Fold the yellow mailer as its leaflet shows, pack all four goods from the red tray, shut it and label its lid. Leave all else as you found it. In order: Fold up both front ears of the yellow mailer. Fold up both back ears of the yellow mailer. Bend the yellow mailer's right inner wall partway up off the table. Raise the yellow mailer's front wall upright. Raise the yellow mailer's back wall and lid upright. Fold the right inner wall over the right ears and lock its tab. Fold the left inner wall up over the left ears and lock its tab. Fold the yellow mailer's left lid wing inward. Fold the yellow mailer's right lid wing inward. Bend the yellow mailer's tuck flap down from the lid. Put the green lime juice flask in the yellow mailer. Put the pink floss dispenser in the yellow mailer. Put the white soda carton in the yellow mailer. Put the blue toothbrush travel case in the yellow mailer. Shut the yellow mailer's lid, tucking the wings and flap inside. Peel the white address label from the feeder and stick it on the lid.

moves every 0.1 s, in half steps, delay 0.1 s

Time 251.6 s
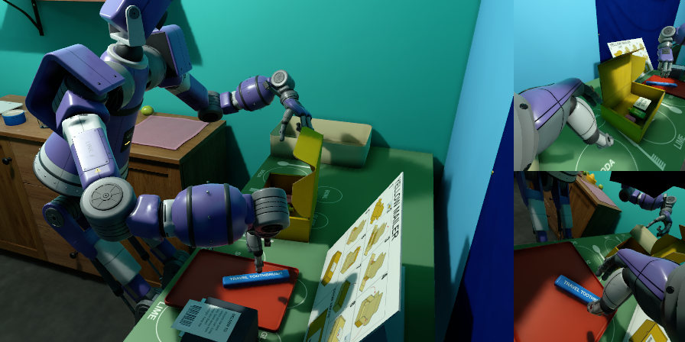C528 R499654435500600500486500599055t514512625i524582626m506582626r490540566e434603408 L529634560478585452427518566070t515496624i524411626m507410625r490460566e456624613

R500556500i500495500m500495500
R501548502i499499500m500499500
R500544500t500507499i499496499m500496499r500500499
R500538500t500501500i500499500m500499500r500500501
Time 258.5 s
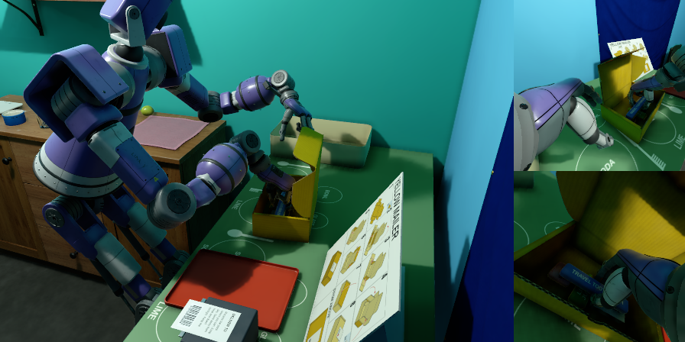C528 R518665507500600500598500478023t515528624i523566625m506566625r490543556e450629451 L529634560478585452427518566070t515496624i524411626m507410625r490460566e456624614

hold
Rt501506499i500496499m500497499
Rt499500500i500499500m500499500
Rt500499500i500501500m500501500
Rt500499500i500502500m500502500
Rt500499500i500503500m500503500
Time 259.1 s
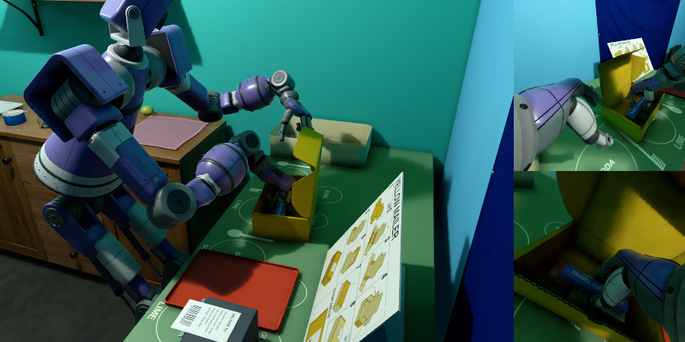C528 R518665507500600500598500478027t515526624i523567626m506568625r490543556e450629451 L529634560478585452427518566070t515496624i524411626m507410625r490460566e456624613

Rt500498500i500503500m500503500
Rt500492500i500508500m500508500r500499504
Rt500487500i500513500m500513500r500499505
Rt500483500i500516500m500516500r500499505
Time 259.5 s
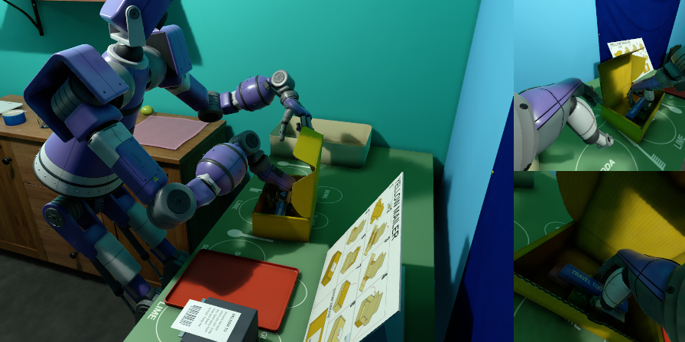C528 R518665507500600500598500478043t514518624i523576626m506577625r490542559e450629451 L529634560478585452427518566070t515496624i524411626m507410625r490460566e456624613

Rt500486500i500513500m500513500r500499505
Rr500499505
hold
hold
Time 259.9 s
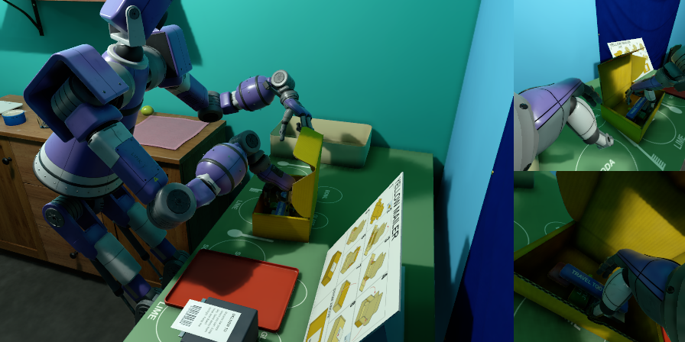C528 R518665507500600500598500478070t514504624i523589626m506589625r490540566e450629451 L529634560478585452427518566070t515496624i524411626m507410625r490460566e456624614

hold
R500498500
R500496500
R500480500499500496500
R497452500496500490500e511488491
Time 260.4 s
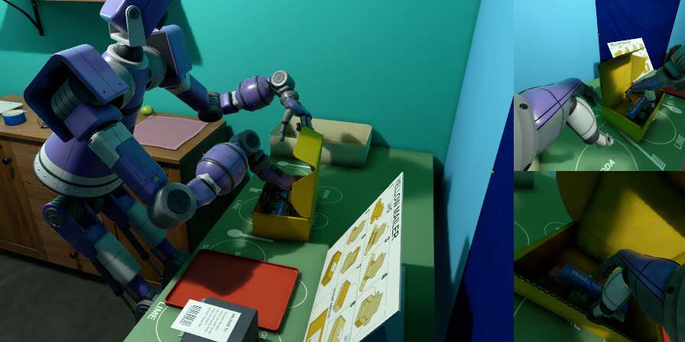C528 R518663507501600500598499478070t514504624i523589626m506589625r490540566e450628451 L529634560478585452427518566070t515496624i524411626m507410625r490460566e456624614

R493428492498498483500e508484479
R487418482503496479500e497486463
R478428463513492478500
R468454443522486483500
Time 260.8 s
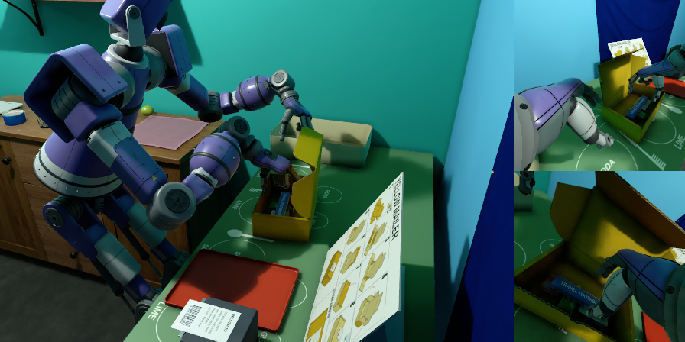C528 R516647503516599503597485481070t514504624i523589626m506589625r490540566e449626442 L529634560478585452427518566070t515496624i524411626m507410625r490460566e456624613

R462472424528482486500
R465478411528482489500e399472379
R470480402528482489500e389450377
R476482396526482490500e387430389
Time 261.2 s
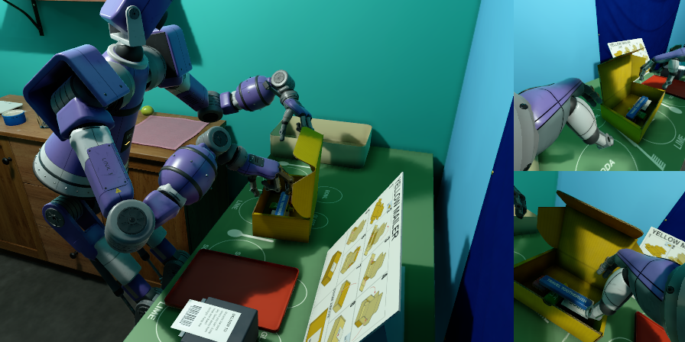C528 R509641486523594526597479490070t514504624i523589626m506589625r490540566e428620417 L529634560478585452427518566070t515496624i524411626m507410625r490460566e456624613

R483482393526482490500e391416404 L512496495497498497500
R490480392526482490500e406404420 L531492486489496491500
R510480409523480487500 L545492479484494485500
R535476434520478483500 L551490476481494482500
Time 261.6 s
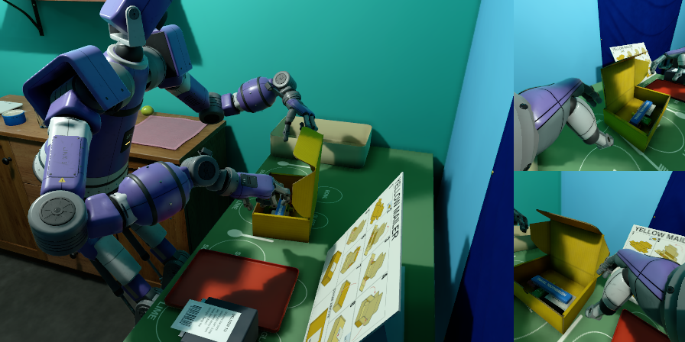C528 R507637465525585546596472500070t514504624i523589626m506589625r490540566e409602400 L535633557485583446427527562070t515496624i524411626m507410625r490460566e459626610

R553478454515480481500e521450484 L551490476483494483500
R563480469513484481500e540474497 L548490479484494485500
R565482483508486482500e542514511 L542492481484494485500
R564484494505484482500e542548527 L538494477485496486500
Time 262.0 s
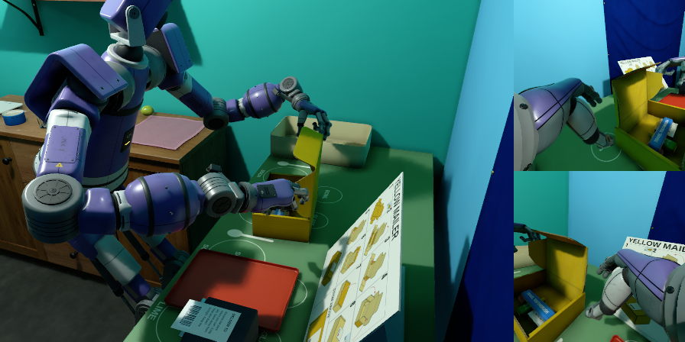C528 R520632458529577556591459509070t514504624i523589626m506589625r490540566e416597400 L546630552496576435429543555070t515496624i524411626m507410625r490460566e463629603

R569484503506482479500 L538492467487496485500
R567486513504486478500 L532492458491496484500
R556492528501492480500 L524498455494498487500
R538494531498498486500 L515498466498500491500
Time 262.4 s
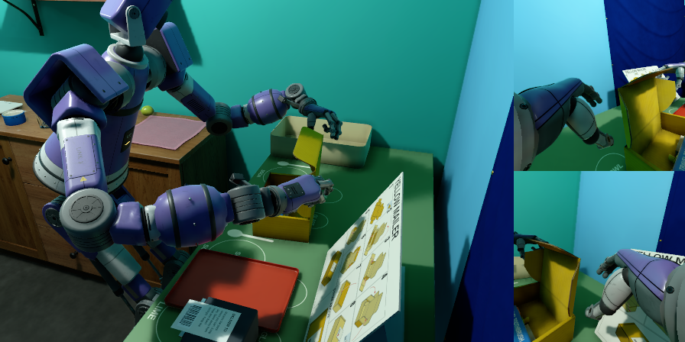C528 R534629461534571562582446517070t514504624i523589626m506589625r490540566e426609408 L553629543505571430433555550070t515496624i524411626m507410625r490460566e466631595

R519496518 L507498483499500496500
hold
hold
hold
R492502512499500498500 L488500492500500497500
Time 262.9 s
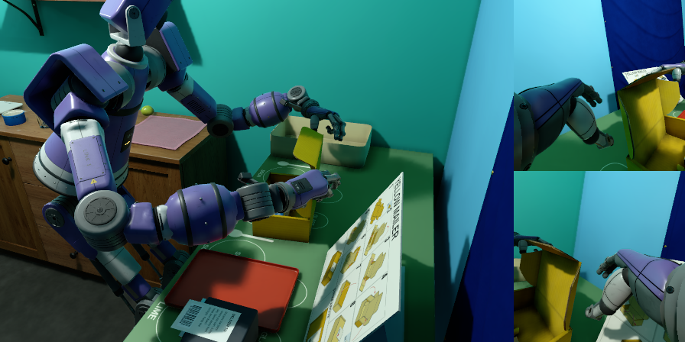C528 R536628463536570561581443517070t514504624i523589626m506589625r490540566e429610410 L554628541507570429434556550070t515496624i524411626m507410625r490460566e467631593

R486502523499500496500 L478500484499500496500
R481500527499500496500 L473502481499500496500
R483500526499500496500 L474500483499500496500
R484498527499500496500 L474500483499500496500
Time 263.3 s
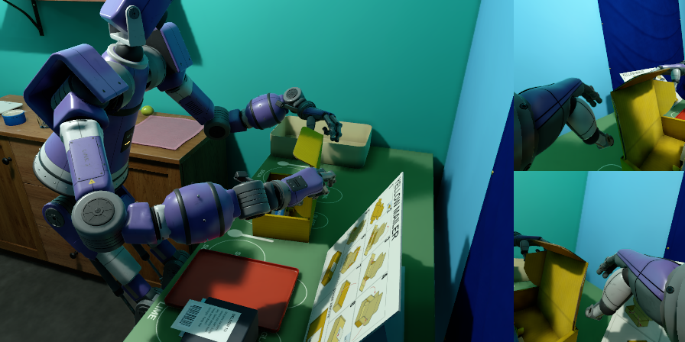C528 R534629467538570561579442517070t514504624i523589626m506589625r490540566e426610409 L550629538509570429435558549070t515496624i524411626m507410625r490460566e462634593

R485500529499500496500 L476500481498500494500
R488500529499500493500t501500500e498492494 L476502479498500491500
R488502529499500490500 L476502479498500491500
R490502528497500487500 L479502479498500489500
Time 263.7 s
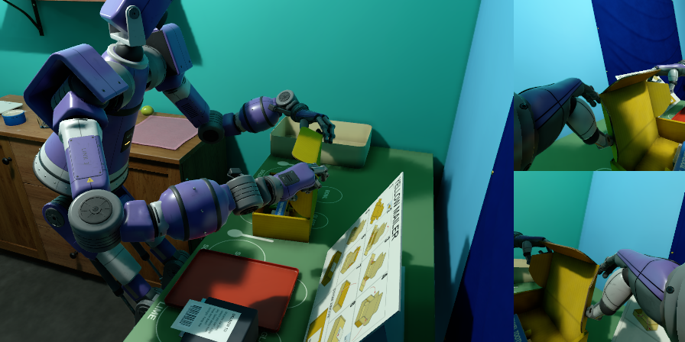C528 R531629473542569560576438518071t514504624i523589626m506589625r490540566e426609408 L545629534513569428439562549070t515496624i524411626m507410625r490460566e457637592

R490502525497500484500t502501500 L481504482497500487500
R489502523497500484500 L481504485497500484500
R489506523497500484500 L480504486495500483500t501499501
R486506520496500480500t501503501i501499500 L479506492496502480500
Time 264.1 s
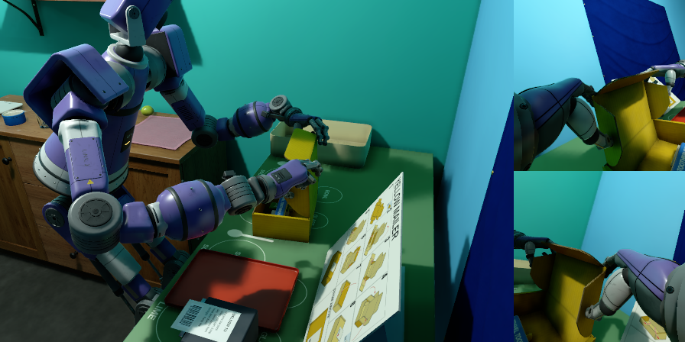C528 R529629478549565558569430520072t515502624i523590626m506589625r490540566e424612409 L541629530520565427446569547072t514497624i524410625m507410625r490460566e451641589

R482508513496500477500 L479510497494502478500t501498501
R478510509495500476500 L477512501493500477500
R478512506495500476500t501502500m500499500 L477512501495500476500t501497500
R478514506495500476500t500506500i500498500m500497500r500500499 L479512503495500476500i501501500
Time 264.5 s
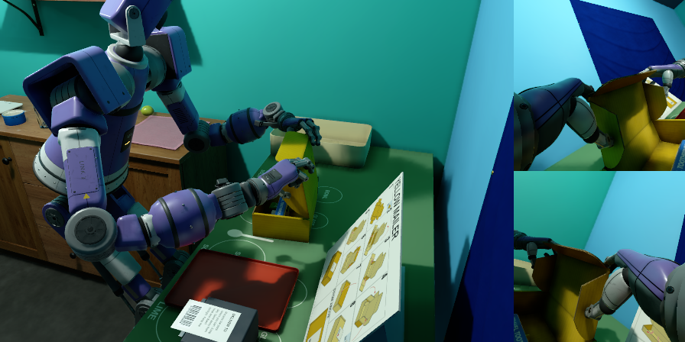C528 R525630481559558556557421523072t515503625i524590625m506589625r490540566e415628421 L536630530530558424458579544072t515497625i523410625m507410625r490460566e444644586

R478514506496500477500t500510500i500495500m500495499r500500497 L479512503494500478500
R480514504496500477500t500510500 L479514503494500478500i501502500
R481516506496500480500t501508500i500495500m500497500r500500497 L480516502494502478500i500502500e475508487
R483518505496500480500t501505500m500498500r500500497 L481518503496502480500e478504496
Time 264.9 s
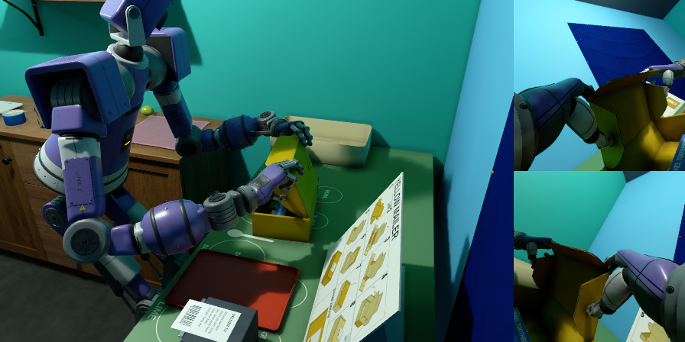C528 R521633481568550554543413525063t514508625i524588625m506585625r490541563e407639435 L532633531539550422472587541071t515496625i524410625m507410625r490460566e438646582

R483518505497500481500t501502500 L483518502495500483500e480504499
R486520505498500489500t501501500i500497500m501500500r500501498 L487518501498500489500e483502502
R490522504499500493500t501500500i500498500m500501500r500501500 L489520499498500494500t502497500e487500506
R491522502t501499500r500500502 L490522501e489498509
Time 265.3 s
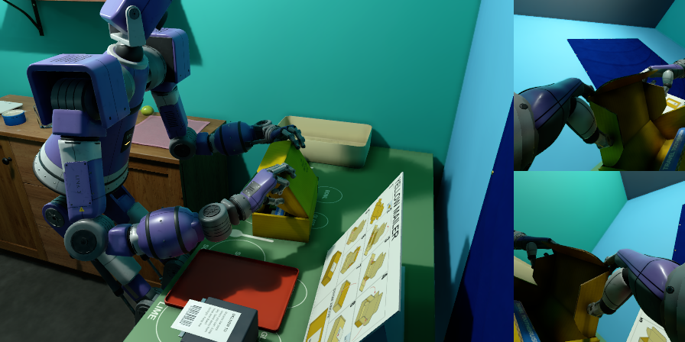C528 R517636482574543552533410528060t514510624i524587625m506583625r490541560e403644444 L529636531544543421482590539070t514495625i524411625m507410625r490460566e434647583

R493520504 L493522501e491500508
R496514501t501498500m500501500r500499502 L496514501t502500500i500499500
Rr500500502 Lt502501500
Rr500500502
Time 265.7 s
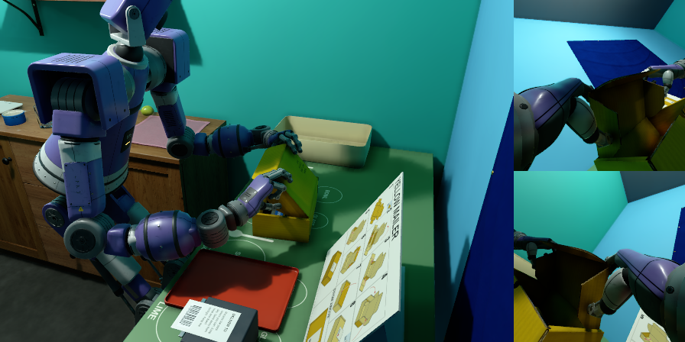C528 R516639482574542552532409528062t513508624i524586625m506585625r490541562e401645446 L527639532544542421482591539068t515493624i524411625m507410625r490460566e432646584

Lt502502500
Rr500500501
Ri500500501
R503500500 Lt502501500i499501500
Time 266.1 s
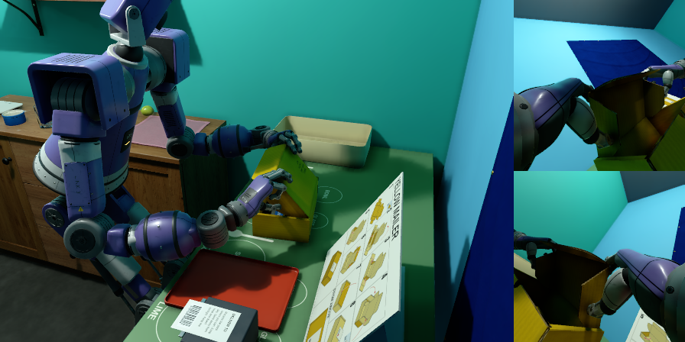C528 R516639482574542552532409528064t514508624i524588626m506585625r490541564e401645446 L527639532544543421482590539070t515495624i524410625m507410625r490460566e432646584

Ri500499500 Lt502501500
Rr500500501
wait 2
R508494491499498514500 Li500501501
R513484478497496530500 Lt501501500
R513478473498494537500t501498500i500503500m500504500
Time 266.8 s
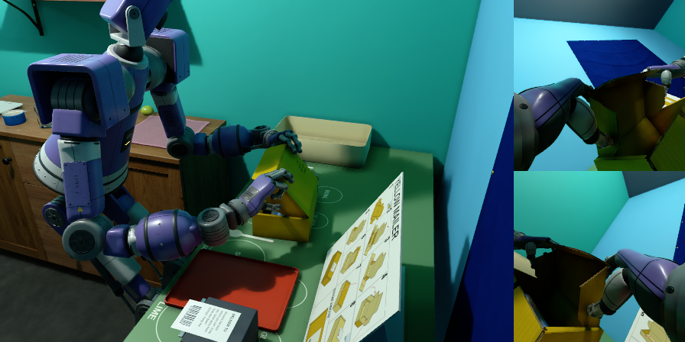C528 R517638480568551553542414529064t514507624i524586625m506585625r490541565e404640436 L527639532544542421482590539071t515496624i523410626m507410625r490460566e432646584

R510478478498496537500t501497500r500499501
R508476485496500535500 Li501502500
R504476489498502534500e543390398 Lt501500500
R499476493496502532500e537404424
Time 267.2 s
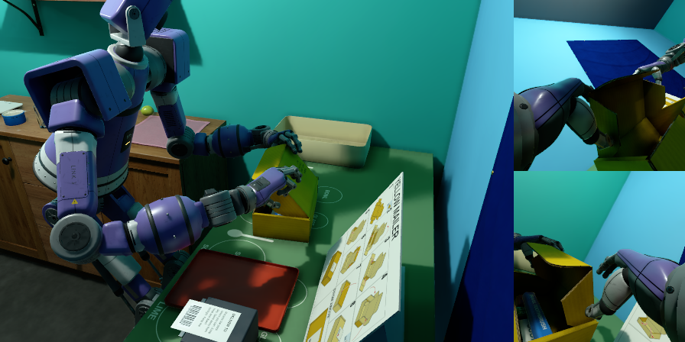C528 R519634477552568552562428532070t515504624i524589625m506589625r490540566e412620412 L527639532544543421482590539071t515497624i524411626m507410625r490460566e432646584

R496474498498504531500e527440461 Li500502500
R495474504498506531500e519478491
R497474505495508534500 Lt501499501
R498470504495508537500
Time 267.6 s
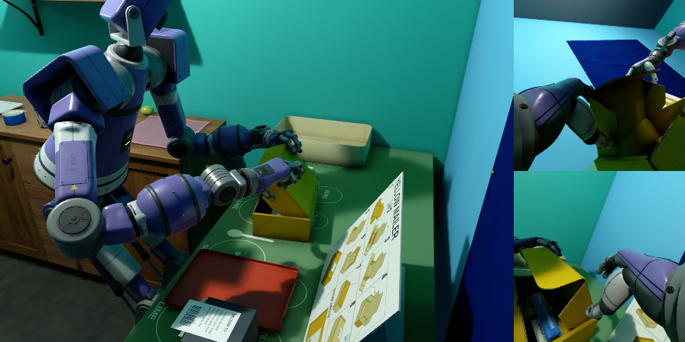C528 R517629477536580548578446531070t515504624i524589625m506589625r490540566e417613408 L527639532544543421482590539071t515497624i524411626m507410625r490460566e432646584

R498470504495508537500
R497468505495508537500 Lt501499500
R497472508493508535500
R499474517492506534500 Li499500500
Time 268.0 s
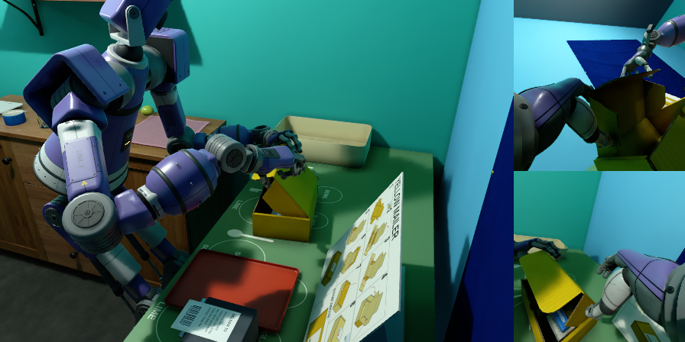C528 R516623478516589543591470528070t515504624i524589625m506589625r490540566e427609409 L527639532544543421482590539070t515496625i524411626m507410625r490460566e432646584

R502478533489504533500
R505486554487500527500 L502500499499502498500
R510496581483494517500
R516506600482488510500
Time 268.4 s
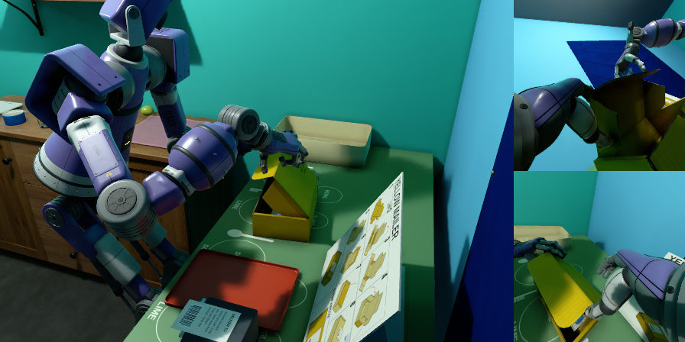C528 R516620489498594534595491530070t515504624i524589625m506589625r490540566e444606417 L528639532544542421483591539071t515496625i523411625m507410625r490460566e433646584

R517508607483486507500 L500502500
R513510603483488505500
R509510586487490503500
R504512568493494501500 L503498503504500505500i501501500
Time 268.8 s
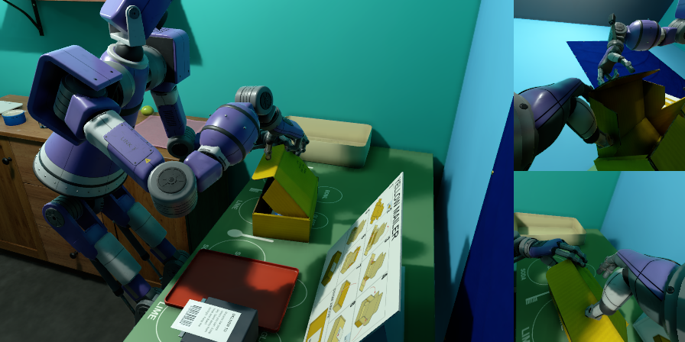C528 R519622510491597521592500539070t515504624i524589625m506589625r490540566e460605433 L528639532544542421483591539071t515496625i523410625m507410625r490460566e433646584

R498514555496496501500 L509492508512504514500t500499499
R493514546 L518488514518508521500
R492516539 L521486518521508524500
R492514534e506506516 L523486517521508527500
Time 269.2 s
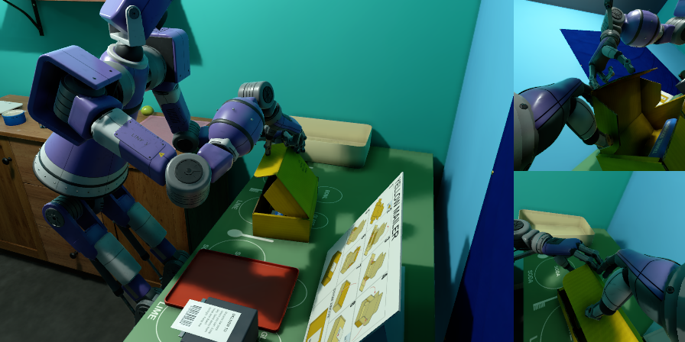C528 R517625520490598519592501540070t515504624i524590625m506589625r490540566e464606441 L530638535533557425473582550069t515495624i524411625m507410625r490460566e439642594

R495508518e504500507 L523490514521508527500t500501501
Rt500501500 L526496512519508528500
L528502507518508530500
L529508506516508531500
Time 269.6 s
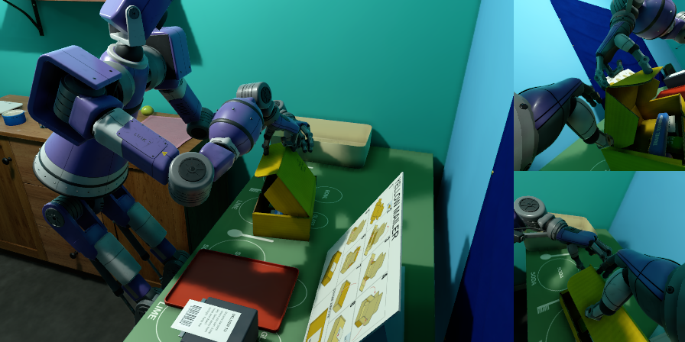C528 R517626523490598519592501540071t515504624i524590625m506589625r490540566e465606442 L535637537515573433460566564070t515496625i524411625m507410625r490460566e452634603

L534514505515508532500i500499500
L535520501512506532500
Ri500499501 L537522500512506532500
L536522498512506532500
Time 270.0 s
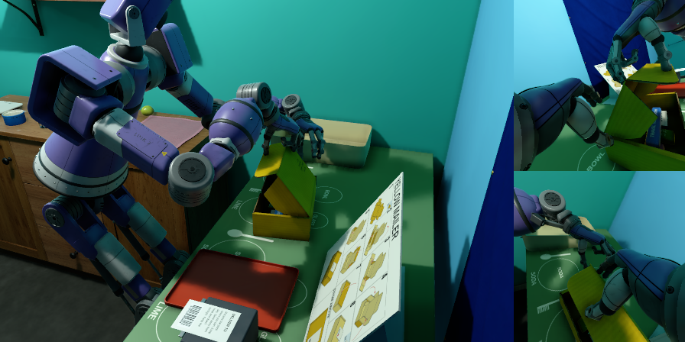C528 R517626523490598519592501540071t515504624i524590625m506589625r490540566e465606442 L542642538492580441450549572070t515496625i524410625m507410625r490460566e465627602

L536524498513506533500
Ri500498500 L530532495512506532500
L523542490512504532500
L514552482509502532500
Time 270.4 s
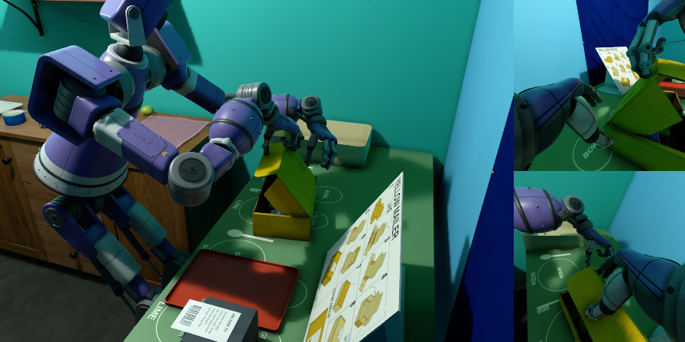C528 R517626523490598519592501540070t515504624i524589626m506589625r490540566e465606442 L547649537469580449444528578071t515496625i524410625m507410625r490460566e479621594

L504560478508500530500
L497558476507498526500
L491542481505498514500
L487524488
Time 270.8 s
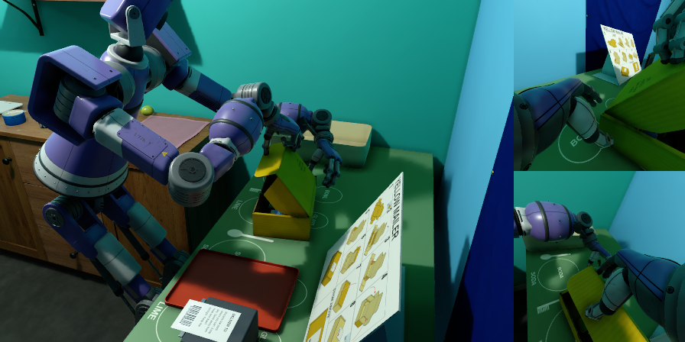C528 R517626523490598519592501540070t515504624i524589626m506589625r490540566e465606442 L546660532455575452439514578071t515496625i524410625m507410625r490460566e484619586

L490512495
hold
hold
R495504504500498500500i500498499 L491500505500498500500
